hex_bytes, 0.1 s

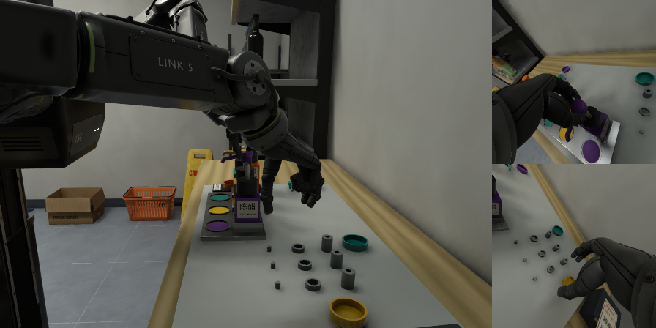R 67 183 500, 0 100 0, 88 0 48, 59, tips 13 3 104, 20 75 105, 5 75 105, -8 33 55, -18 32 50. L -1 160 761, 20 97 -14, -57 0 -82, 24, tips 12 -20 105, 20 -57 106, 5 -57 106, -9 -36 48, -19 -34 44. Base. Camera 1217, 0 24 97, 100 0 0

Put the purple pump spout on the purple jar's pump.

7FA7FE8028008008004298008008008008008008008008008008008008008008007FF802813800800800E50800800800800800800800800800800800800800800800800800800
